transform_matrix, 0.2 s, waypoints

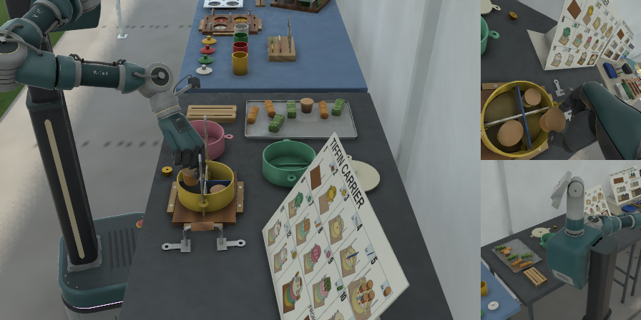R 257 -529 117, -7 -4 -100, 49 -87 0, 23, tips 15 21 124, 15 72 125, 6 45 63, -10 42 56, -22 41 51. Base. Camera 132 -1556 867, 19 79 -58, 97 -24 -1
matrix: 0.867 0.493 -0.070 0.257 0.492 -0.870 -0.039 -0.529 -0.081 0.000 -0.997 0.117; gripper: 0.023; thumb: 0.015 0.021 0.124; index: 0.015 0.072 0.125; middle: 0.006 0.045 0.063; ring: -0.010 0.042 0.056; little: -0.022 0.041 0.051
base: 0.000 0.000 0.000

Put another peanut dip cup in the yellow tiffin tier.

matrix: 0.861 0.505 -0.064 0.259 0.503 -0.863 -0.047 -0.527 -0.079 0.008 -0.997 0.108; gripper: 0.007; thumb: 0.016 0.032 0.122; index: 0.016 0.060 0.123; little: -0.021 0.041 0.052
